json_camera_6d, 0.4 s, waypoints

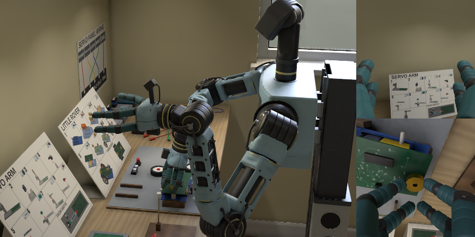R -30 221 1851, -28 90 33, 9 37 -93, 20, tips 19 -19 131, 19 18 131, -19 9 129, -19 -8 128. L -162 -15 1368, -93 -7 37, 37 -38 85, 112, tips 19 66 131, 19 -66 131, -19 -66 131, -19 66 131. Base. Camera 980, 0 -93 -37
{"right": {"position": [-0.030, 0.221, 1.851], "rotation": [0.957, 0.228, 0.179, 0.087, 0.366, -0.927], "gripper": 0.020, "thumb": [0.019, -0.019, 0.131], "index": [0.019, 0.018, 0.131], "middle": [-0.019, 0.009, 0.129], "ring": [-0.019, -0.008, 0.128]}, "left": {"position": [-0.162, -0.015, 1.368], "rotation": [-0.075, -0.924, -0.375, 0.366, -0.375, 0.852], "gripper": 0.112, "thumb": [0.019, 0.066, 0.131], "index": [0.019, -0.066, 0.131], "middle": [-0.019, -0.066, 0.131], "ring": [-0.019, 0.066, 0.131]}, "base": [0.000, 0.000, 0.000]}

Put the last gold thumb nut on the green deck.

{"right": {"position": [-0.030, 0.221, 1.852], "rotation": [0.957, 0.228, 0.180, 0.087, 0.366, -0.927], "gripper": 0.025, "thumb": [0.019, -0.022, 0.131], "index": [0.019, 0.021, 0.131], "middle": [-0.019, 0.014, 0.130], "ring": [-0.019, -0.014, 0.129]}, "left": {"position": [-0.162, -0.015, 1.368], "rotation": [-0.074, -0.925, -0.374, 0.366, -0.374, 0.852], "gripper": 0.112, "thumb": [0.019, 0.066, 0.131], "index": [0.019, -0.066, 0.131], "middle": [-0.019, -0.066, 0.131], "ring": [-0.019, 0.066, 0.131]}, "base": [0.000, 0.000, 0.000]}
